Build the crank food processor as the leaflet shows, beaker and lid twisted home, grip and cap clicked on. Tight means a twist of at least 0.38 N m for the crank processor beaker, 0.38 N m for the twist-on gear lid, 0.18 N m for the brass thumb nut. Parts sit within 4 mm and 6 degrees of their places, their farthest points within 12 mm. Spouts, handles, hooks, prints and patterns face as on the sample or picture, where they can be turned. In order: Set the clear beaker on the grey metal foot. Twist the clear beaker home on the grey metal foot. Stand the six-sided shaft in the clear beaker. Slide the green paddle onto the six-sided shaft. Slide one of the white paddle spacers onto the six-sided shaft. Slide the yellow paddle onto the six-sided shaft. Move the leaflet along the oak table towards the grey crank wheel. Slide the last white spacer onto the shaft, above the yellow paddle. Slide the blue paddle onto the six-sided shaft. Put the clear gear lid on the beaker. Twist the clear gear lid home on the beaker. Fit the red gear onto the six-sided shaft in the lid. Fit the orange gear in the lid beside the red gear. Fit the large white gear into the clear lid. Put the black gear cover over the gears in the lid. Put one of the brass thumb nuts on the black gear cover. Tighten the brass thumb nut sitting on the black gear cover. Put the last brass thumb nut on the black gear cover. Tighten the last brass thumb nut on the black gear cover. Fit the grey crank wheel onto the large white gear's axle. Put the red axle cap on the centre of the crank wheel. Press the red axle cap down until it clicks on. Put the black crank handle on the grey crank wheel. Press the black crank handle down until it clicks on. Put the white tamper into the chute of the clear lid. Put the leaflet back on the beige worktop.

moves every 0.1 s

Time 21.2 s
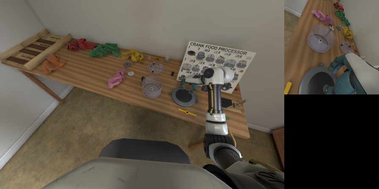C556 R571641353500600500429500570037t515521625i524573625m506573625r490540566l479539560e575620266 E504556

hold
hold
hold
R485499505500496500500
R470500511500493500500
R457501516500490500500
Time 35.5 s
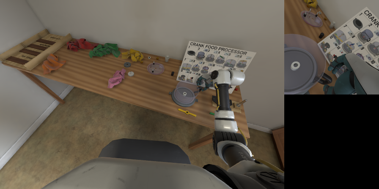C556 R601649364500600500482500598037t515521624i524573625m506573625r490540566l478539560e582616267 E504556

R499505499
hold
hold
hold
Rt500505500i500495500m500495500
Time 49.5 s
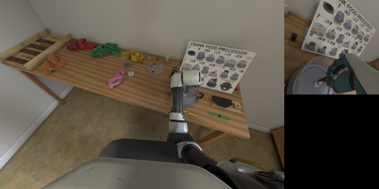C556 R576643359505600503571494570003t516539624i524557625m506555626r490542556l478542551e539625268 E504556

R498502499
R498503499
R499503499
R499503499t498510496
R499502499
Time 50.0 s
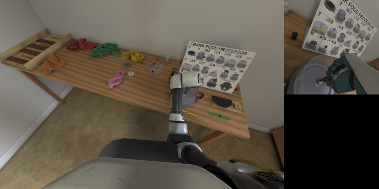C556 R576645359505600503571494570003t515539624i524557625m506555626r490542556l478542551e539626267 E504556

R499502499
hold
hold
hold
Rt500505499i499497499m500497499
R499497499t501500500i500500501m500499500
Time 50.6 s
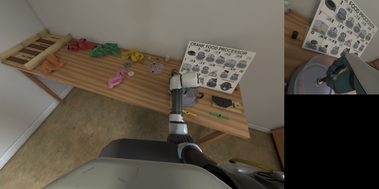C556 R576646359505600503571494570004t515538624i524557625m506556626r490542556l478542551e539626267 E504556

Rt500498500i500502500m500502500
R499495500t500496500i500504500m500504500
R499486500499500501500t499490499i500510499m500512499r500499502l500499501
R499477500498500503500t500490500i500511499m500512499r500497503l500500503
R499472499498499504500t500493500i500505500m500507500r500498506l500499503
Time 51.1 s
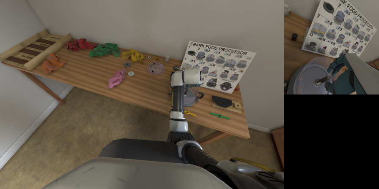C556 R576640359503600502572497570025t515528624i524568625m506567625r490540559l478541553e540625269 E504556

R500472499498500504500m501501500r500499504l501497504
R500481499r500500503l501498505
Rr500500502
Rr500500502
Rr500500502l500500502
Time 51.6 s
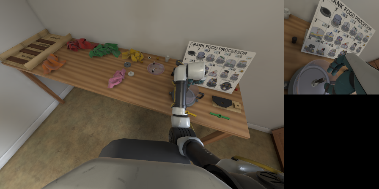C556 R576635359500600500572500570026t515526624i524567625m507567625r490540564l479539559e541623273 E504556

Rr500500502
Rr500500502
hold
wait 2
Rt500495501i499506501m499495497
Rt500483502i497520502m498483485
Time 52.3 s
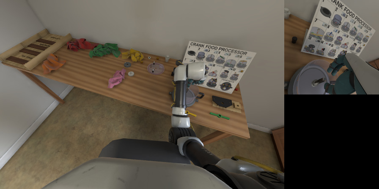C556 R576635359500600500572500570027t515525624i524569626m506566624r490540566l479539560e541623273 E504556

Rt500471501i495531500m499477467
Rt500468498i495530497m501483457
Ri494518496m501493470
Rt500489497
Rm500500495
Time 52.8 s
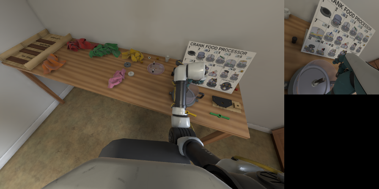C556 R576635359500600500572500570069t515489623i516605624m506542578r490540566l479539560e541623273 E504556

Ri499501500m500501496
hold
hold
R511502490t500506501i500496501
R524506481501499501500t500516501i500488502
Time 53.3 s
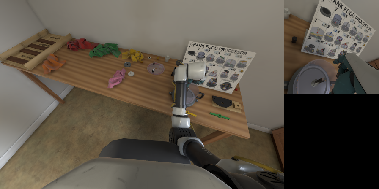C556 R578635358500600500572500570070t515489623i515605624m506543574r490540566l479539560e543623272 E504556

R536510472502499502500t500516498i500487501
R540512469502500503500t500513493i500487495
R541515468502500502500t501512486i500489489
R541517469502500502500t501510485i501488483
R539519470503500502500t501512489i501489487
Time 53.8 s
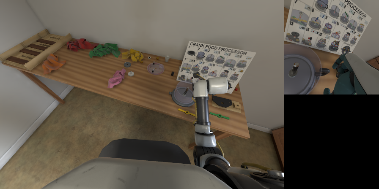C556 R598643344496600503571500570034t516513611i516581614m506543574r490540566l479539560e568628253 E504556

R539521470503500502500t500505495i501491493
R538524471502500502500t500504499i500497499
R538525472502500502500t500501500i500499500
R537525472502500502500t500504499i500498499m500500498r500501499l500500498
R537525472502500502500t500499500i500499500m501500500r499500500l501500500
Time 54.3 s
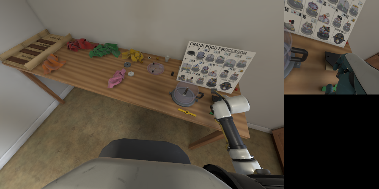C556 R618656330492599507571500571023t516521606i516574607m506543574r490540566l479539559e595616228 E504556

R532521476502500502500t500501499i500496499m500500499r500500499l500500499
R525516481t501500500i500500501m500500501r500500501l500500501
R514508490501500500500t500501500i500498500
R505503496i500502501
Ri500501500
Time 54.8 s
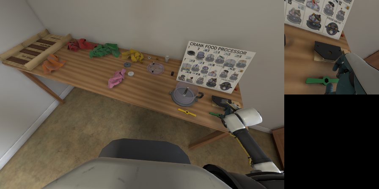C556 R629663322490599510571500571021t516521606i517571608m506543574r490540566l478539560e605606220 E504556

hold
hold
hold
hold
R499499502
hold
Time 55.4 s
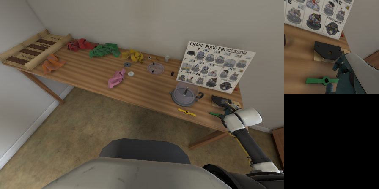C556 R629663322490599510571500571021t516521606i517572608m506543574r490540566l478539560e605606220 E504556

hold
hold
R500510499
R500522499
R498526499500500501500
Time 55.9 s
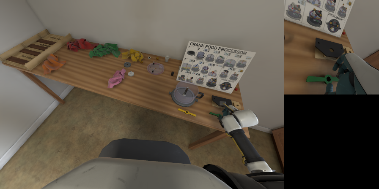C556 R629669322490599509571500571021t516521606i517572608m506543574r490540566l478539560e602610221 E504556

R498521500
R498513500
R499504500
hold
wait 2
Rt501505500i500495500
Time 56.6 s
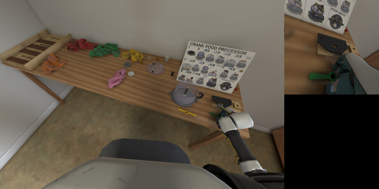C556 R629674322490599509571501571021t516522606i517572607m506543574r490540566l478539560e598614222 E504556

hold
Ri501495500
Ri500495500
Rt500501500i500495500
Rt500502500i500495500
Rt500499500i500499500
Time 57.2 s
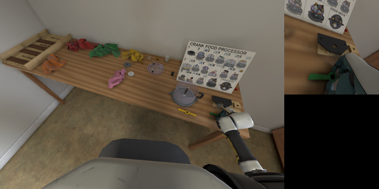C556 R629674322490599509571501571013t517526606i518564608m506543574r490540566l478539560e598614222 E504556

Rt500502499i500498499m500500498r500500498l501501498
Rm500500497r500500497
Rt501505498i501496498m500500497r500500497l501500497
Rt501504499i501495498m500500497r500500497l500500497
Rt500503499m500500497r500500497
Rm500500497r500500497l500500498
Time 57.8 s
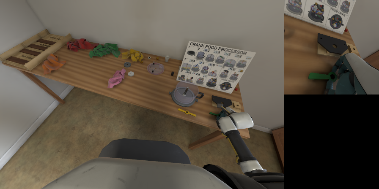C556 R629674322490599509571501571011t518528606i518564608m506544569r490540561l479540555e598614222 E504556

Rm500500497r500500497l500501498
R497491502
R494478504m500500497r500501498l500501498
R487467510
R477463517500501500500
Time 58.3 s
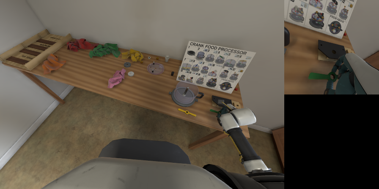C556 R625665324490599510571500570011t518528606i518565608m506544565r490541558l478541553e600611222 E504556

R469464523m500501499r499501499
R466465525
R465467526
R464468527500500500500
R463471528
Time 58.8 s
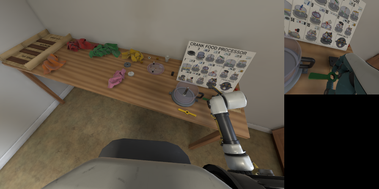C556 R608648337490599510572500570011t518528606i518565608m506544564r490542558l478541553e589621235 E504556

R461475529500501500500
R459480530
R458486531
R458491531
R457493531500501500500
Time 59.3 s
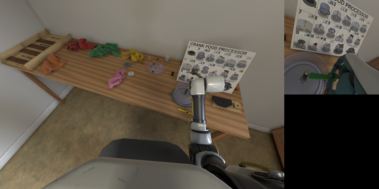C556 R588641352490599510572501569011t518528606i518565608m506544564r490542558l478541553e561628258 E504556

R461496528
R469501522
R480504513
R491502505
hold
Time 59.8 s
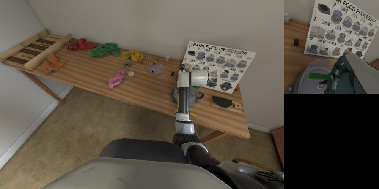C556 R577642360490599510573501568011t518528606i518565608m506544564r490542558l478541553e546626267 E504556

hold
hold
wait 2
R498498499
R499498498
R499498498
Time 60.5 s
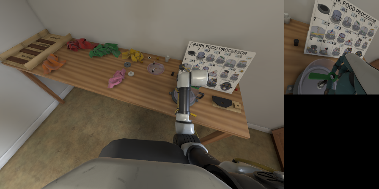C556 R577642360490599510573501568011t518528606i518565608m506544564r490542558l478541553e546626267 E504556

hold
hold
R499499499
R499501499500500501500
R499503499499500501500
R500504499
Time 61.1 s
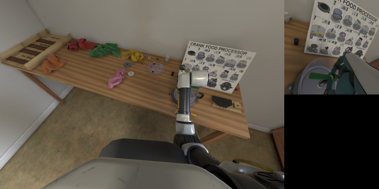C556 R577643360489599509573502568011t518528606i518565608m506544564r490542558l478541553e546626267 E504556

R499504499
R499504499
R499503499
R499503499
R499503499
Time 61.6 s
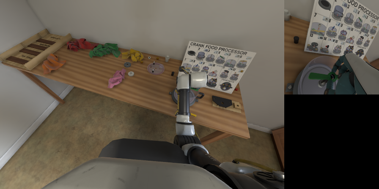C556 R577646360489599509573502568011t518528606i518565608m506544564r490542558l478541553e546627266 E504556

R499504500
R499502500
hold
R499499499
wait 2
R499504499
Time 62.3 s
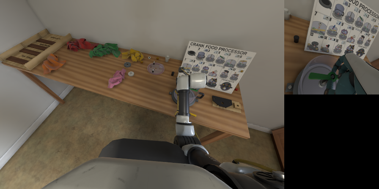C556 R577647360489599509573502568011t518528606i518565608m506544564r490542558l478541553e546627266 E504556

R499510499
R499515499
R499514499
R499514499
R499514499
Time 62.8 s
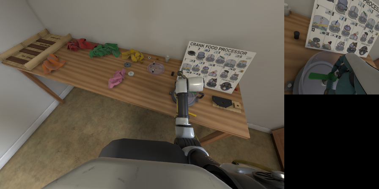C556 R577654360489599509573502568011t518528606i518565608m506545564r490542558l478541553e546628263 E504556

R499514499
R499514499
R499513499
R499511499
R499505499
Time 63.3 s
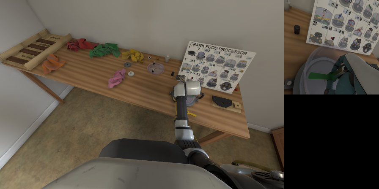C556 R577662360489599509573502568011t518528606i518565608m506545564r490542558l478541553e546628261 E504556

R499501499
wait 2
Rt499501500i500497499
R499498500t499500500i500499500
R499497500t500498500i500502500
R499495500t500496500i500504500
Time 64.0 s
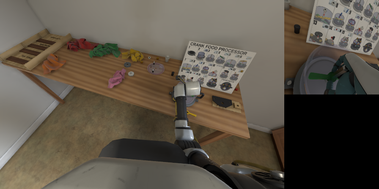C556 R577662360489599509573502568014t518527607i517566608m506545564r490542558l478541553e546628261 E504556

R499489500t500495501i500505500
R499481500t500497500m500500501r500500501l500500501
R499470499i499502500m500499505r500500503l501498503
R499463499t499500499m500499505
R499461500m500499505r500500503l500499504
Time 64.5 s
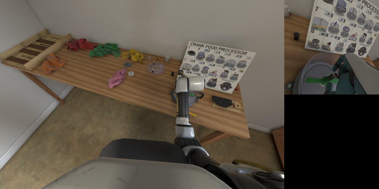C556 R577652360489599509573502568019t517523607i517570608m506544568r490541560l479539555e546627264 E504556

R499462500m500500504r500500503
R500467500m500500504l500500503
R500473500r500500502
R500484499m500500502r500500502
Rl501500501
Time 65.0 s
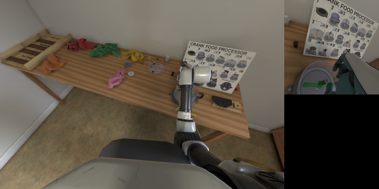C556 R577637360489599509573502568019t517523606i517570608m506543573r490541564l478539559e547625269 E504556

R499498499
Rr500499501
hold
Rr500499501 B501501502
B506503508
B512506517
B519509527
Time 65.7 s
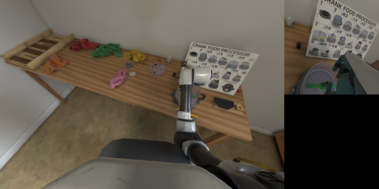C556 R577637361489599510573502568019t517523606i517570608m506543574r490540566l479539559e545625272 E504556

B525512536
B530515543
B534518550
B538520557
B542522562
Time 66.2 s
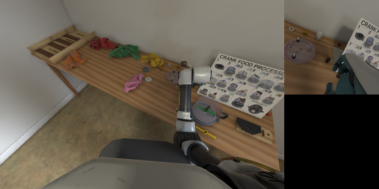C556 R577637360489599509573502568019t517523606i517570608m506543574r490540566l479539559e546625270 E504556

B544523565
B546525568
B547526570
B547526570
B545524568
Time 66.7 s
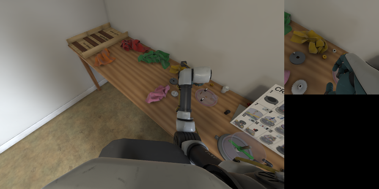C556 R577637360489599509573502568019t517523606i517570608m506543574r490540566l479539559e546625269 E504556

B544523566
B542522562
B539521557
B534518550
B529515544
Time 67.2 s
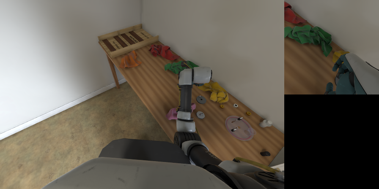C556 R577637359489599509573502568019t517523606i517570608m506543574r490540566l479539559e547625268 E504556

B525512537
B519509527
B513506519
B506503509
hold
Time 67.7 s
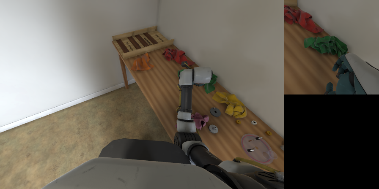C556 R578637359489599509573502568019t517523606i517570608m506543574r490540566l479539559e547625268 E504556

hold
hold
hold
hold
hold
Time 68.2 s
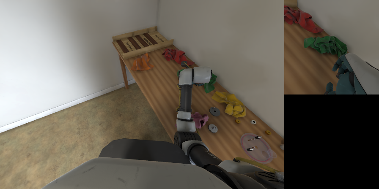C556 R577637360489599509573502568019t517523606i517570608m506543574r490540566l479539559e547625270 E504556

hold
hold
R501498497t500499500i500501499
R513501492500504500500t500498500i500502499
R527504486500508500500
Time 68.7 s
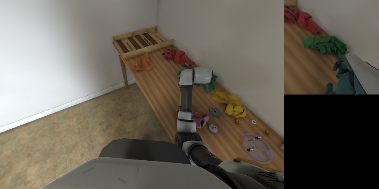C556 R579638359489599509574502567020t517522606i517571607m506543574r490540566l479539559e549625269 E504556

R539507481500510500500
R545508478500511500500
R547509476500513499500
R547509476500513499500
R546508477500513499500
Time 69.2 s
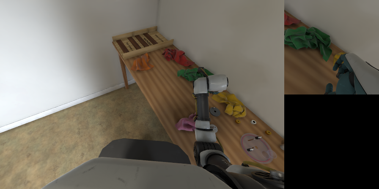C556 R602643349491599511586502551022t517521606i517572607m506543574r490540566l479539559e568626258 E504556

R547508476500513499500
R547508477500512500500
R547509477500512500500
R547509477500513499500
R546508477500513499500
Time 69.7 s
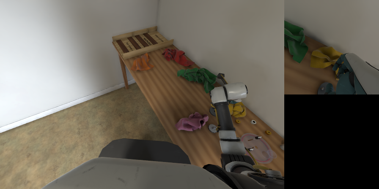C556 R627648337494599513595501530022t517521606i517572607m506543574r490540566l479539559e588620247 E504556

R547508477500513499500
R546508477500512499500
R547509476500512499500
R547509476500513500500
R547509477500513500500
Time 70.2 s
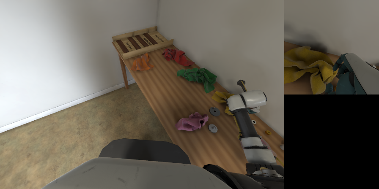C556 R649653327498599514599501510022t517521606i517572607m506543574r490540566l479539559e602611240 E504556

R546508478500513499500
R547508477500513499500
R545509478500512499500
R534515483500509499500
R521518490500506499500
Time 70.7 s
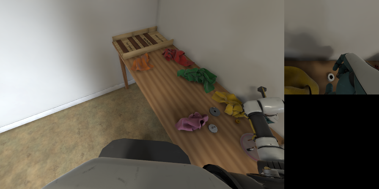C556 R675660315501599514599501487022t517521606i517572607m506543574r490540566l479539559e606606242 E504556

R507513495
hold
R498499500
hold
hold
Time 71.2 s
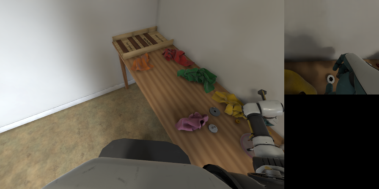C556 R677664314502599514599500485022t517521606i517572607m506543574r490540566l479539559e605607244 E504556

R503508494499502500500
R505518489499503500500
R503524490
R500522496500501500500
R499513499
